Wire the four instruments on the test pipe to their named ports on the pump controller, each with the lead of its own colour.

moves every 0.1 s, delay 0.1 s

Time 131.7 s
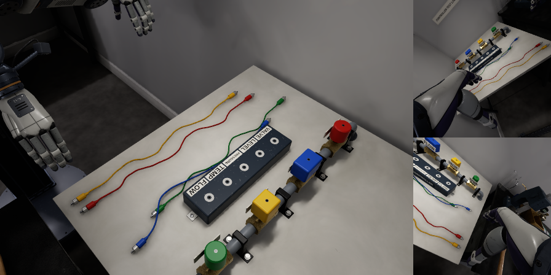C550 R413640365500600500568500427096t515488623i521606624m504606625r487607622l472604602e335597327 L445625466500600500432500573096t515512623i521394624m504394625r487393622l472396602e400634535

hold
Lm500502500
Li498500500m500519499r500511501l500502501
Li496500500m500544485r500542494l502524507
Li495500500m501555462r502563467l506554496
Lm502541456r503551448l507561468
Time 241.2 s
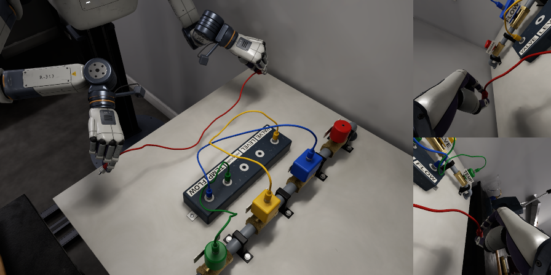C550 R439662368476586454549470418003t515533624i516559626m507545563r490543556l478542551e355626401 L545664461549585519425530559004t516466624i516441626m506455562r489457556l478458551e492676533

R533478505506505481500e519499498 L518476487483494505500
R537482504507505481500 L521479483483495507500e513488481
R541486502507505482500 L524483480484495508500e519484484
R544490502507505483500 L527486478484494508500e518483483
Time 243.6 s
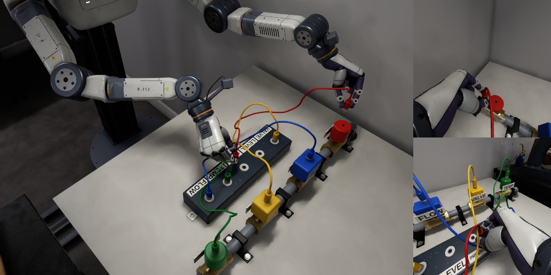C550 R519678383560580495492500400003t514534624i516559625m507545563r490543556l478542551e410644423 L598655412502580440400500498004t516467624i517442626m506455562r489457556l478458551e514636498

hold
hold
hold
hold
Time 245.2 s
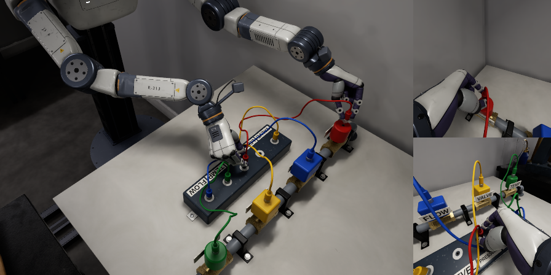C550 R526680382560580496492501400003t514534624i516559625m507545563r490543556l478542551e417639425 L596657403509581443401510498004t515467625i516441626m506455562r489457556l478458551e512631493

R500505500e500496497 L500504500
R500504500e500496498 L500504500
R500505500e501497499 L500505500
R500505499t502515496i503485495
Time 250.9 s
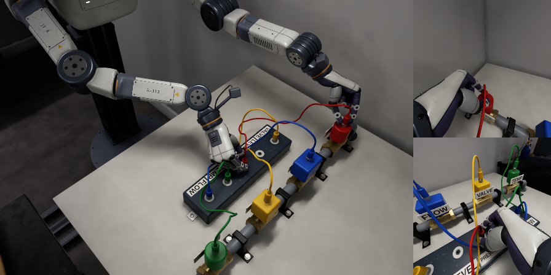C550 R526684382563578498492505400004t514533624i517561625m506544568r490541560l478540554e416636423 L595662403509582444401510499005t517467624i516438627m506455562r489457556l478458551e512631492

Rt501496500i499504500m500500502r500500502 Lt498507500i499492498m500501504l500501502
Rt500499500i499500500m500500501r500500501 Li499496499m500501507r500502507l501502505
R499499500t500495500i500505500l500500501 L500498501t499504500i500496500m500501506r500500504l500501503
R493490500t500488500i500511500 L499493503t500512500i500489500m500500503r500500502
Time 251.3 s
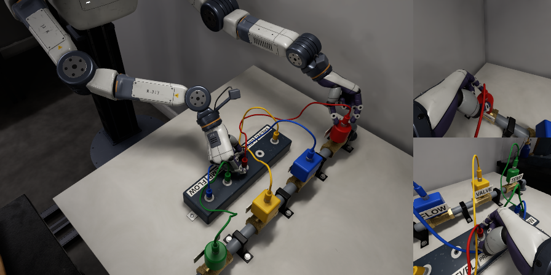C550 R526684382563578498491505401016t516525624i515569625m506543573r490540565l479539559e416636423 L595662403509582444401510499017t515475624i515430625m506456567r490459560l478460554e512631492

R487479500t500489500 L499486506t500511500i500490500m500500502r500500502l500500502
R482469500e478491478 L497482510m500500503
R481464500 L496480513r500500502
R483457501 L494481516r500500502l501500502
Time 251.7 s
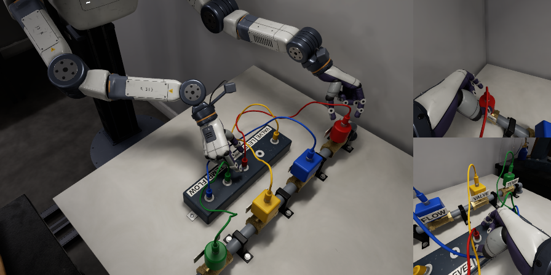C550 R521677382563578498491505401032t515514624i515580625m506543574r490540566l479539560e411635418 L595658405509582444401510499033t515486624i515420625m506457572r490459564l478461557e512634494

R486451501 L491481518
R487448502e488479484 L486482521e504520520
R486447503e488477485 L482482522r500501501e505520523
R481449507e485479485 L479484522e502519521
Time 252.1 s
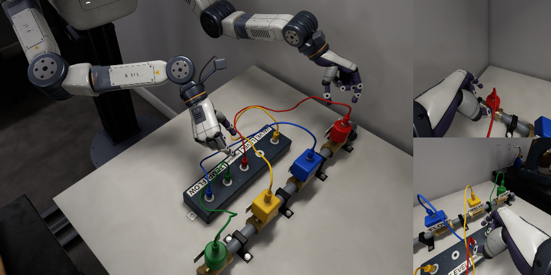C550 R515659382563578498491505401033t515513624i515580625m506543574r490540566l479539560e404629411 L591650412509582444401510499034t515487624i515420625m506457574r490459565l479461559e512641499

R475453510e481484486 L478485522
R468460514e477487486 L480487519
R464465516e473489486 L484488517
R466473516 L488491513
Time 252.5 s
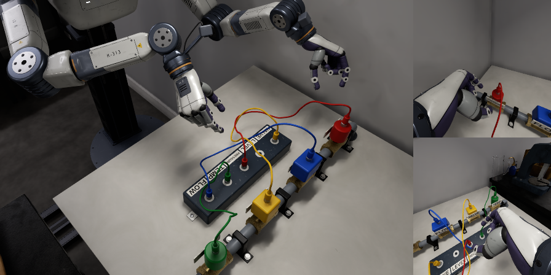C550 R506640386563578498491505401033t515513624i515580625m506543574r490540566l479539560e397622405 L583644421509582444401510499034t515487624i515420625m506457574r490460566l479461559e512649506

R473481513 L491494510
R482488509 L494496506
R489494505 L497498503
R495498502 L498499501
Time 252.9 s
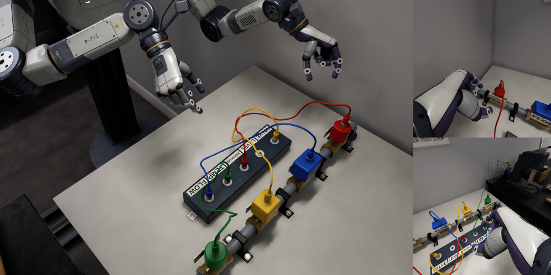C550 R495631392563577498491505400033t515513624i515580625m506543574r490540566l479539560e389619402 L580641425509582444401510499034t515487624i515420625m506457574r490460566l479461559e511651509

R498499501
hold
R500500500
hold
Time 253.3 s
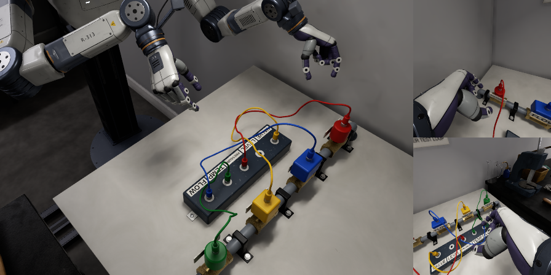C550 R493630393563578498491505401033t515513624i515580625m506543574r490540566l479539560e388619401 L579640425509582444401510499034t515487624i515420625m506457574r490460566l479461559e511652509

hold
hold
hold
hold
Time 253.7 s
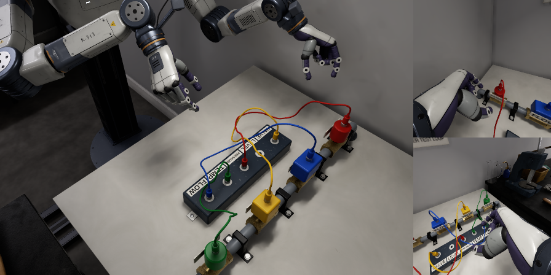C550 R493630392563578498491505401033t515513624i515580625m506543574r490540566l479539560e388619401 L579640425509582444401510499034t515487624i515420625m506457574r490460566l479461559e511652509

hold
hold
hold
hold
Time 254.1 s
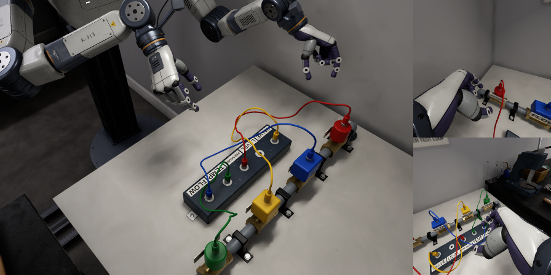C550 R493630393563578498491505401033t515513624i515580625m506543574r490540566l479539560e388619401 L579640425509582444401510499034t515487624i515420625m506457574r490460566l479461559e511652509

done
